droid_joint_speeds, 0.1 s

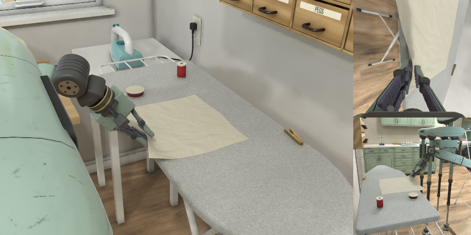R joints -9 88 72 129 102 71 57, 438 -450 917, 1 -64 -76, 1 -76 64, 9. Torso joints 590. Camera -326 -158 1429, 78 -39 -49, -44 -90 1

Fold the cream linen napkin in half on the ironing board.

[0.00, 0.00, 0.00, 0.00, 0.00, 0.00, 0.00, 1.00, 0.000]
